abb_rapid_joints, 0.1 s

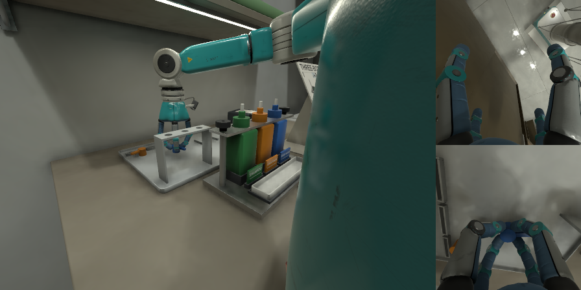R joints 58 76 -63 92 -91 80 75, 471 -433 38, 1 1 -100, -68 73 0, 17, tips 0 -14 122, 13 0 123, 0 16 122, -17 0 123. L joints 85 96 -58 114 -66 103 -48, 359 397 278, 0 0 -100, 0 -100 0, 126, tips 0 73 123, 73 0 123, 0 -73 123, -73 0 123. Torso joints 476. Base. Head -60 20. Camera 124 -80 219, 47 -81 -35, -86 -51 0
T_ROB_R: MoveAbsJ [58.3,75.6,-63.2,92.1,-91.1,79.6,75.5], vmax, fine, tool0;
T_ROB_R: g_MoveTo 17.1;
T_ROB_R: Set_thumb [0.0,-14.2,122.1];
T_ROB_R: Set_index [13.4,0.0,123.0];
T_ROB_R: Set_middle [0.0,16.2,122.5];
T_ROB_R: Set_ring [-16.9,0.0,122.8];
T_ROB_L: MoveAbsJ [84.6,95.5,-57.9,113.6,-66.2,103.2,-48.3], vmax, fine, tool0;
T_ROB_L: g_MoveTo 126.1;
T_ROB_L: Set_thumb [0.0,72.7,123.1];
T_ROB_L: Set_index [72.8,0.0,123.1];
T_ROB_L: Set_middle [0.0,-72.8,123.1];
T_ROB_L: Set_ring [-72.8,0.0,123.1];
Set_torso [475.5];
Set_base [0.0,0.0,0.0];
Set_head [-59.5,20.5];

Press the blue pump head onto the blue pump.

T_ROB_R: MoveAbsJ [55.3,82.9,-60.0,94.0,-85.5,76.4,71.8], vmax, fine, tool0;
T_ROB_R: g_MoveTo 2.3;
T_ROB_R: Set_thumb [0.0,-2.4,115.4];
T_ROB_R: Set_index [-7.4,0.0,110.7];
T_ROB_R: Set_middle [0.0,-3.3,111.2];
T_ROB_R: Set_ring [2.9,0.0,112.2];
T_ROB_L: MoveAbsJ [84.6,95.5,-57.9,113.6,-66.1,103.2,-48.2], vmax, fine, tool0;
Set_base [-0.1,0.0,0.0];
